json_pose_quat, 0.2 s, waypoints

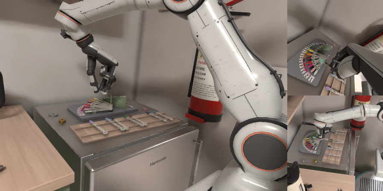R 669 71 141, -1 0 -100, 3 -100 0, 5, tips 21 53 177, 34 79 178, 9 79 178, -14 60 80, -31 59 73. Base. Camera -49 430 321, 74 -63 -24, -62 -78 11
{"arm": {"position": [0.669, 0.071, 0.141], "rotation": [0.002, -1.000, -0.017, 0.005], "gripper": 0.005, "thumb": [0.021, 0.053, 0.177], "index": [0.034, 0.079, 0.178], "middle": [0.009, 0.079, 0.178], "ring": [-0.014, 0.060, 0.080], "little": [-0.031, 0.059, 0.073]}, "base": [0.000, 0.000, 0.000]}

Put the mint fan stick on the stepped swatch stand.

{"arm": {"position": [0.713, 0.030, 0.139], "rotation": [0.003, -1.000, -0.025, 0.000], "gripper": 0.000, "thumb": [0.023, 0.064, 0.173], "index": [0.033, 0.074, 0.176], "middle": [0.008, 0.074, 0.175], "ring": [-0.015, 0.060, 0.079]}}
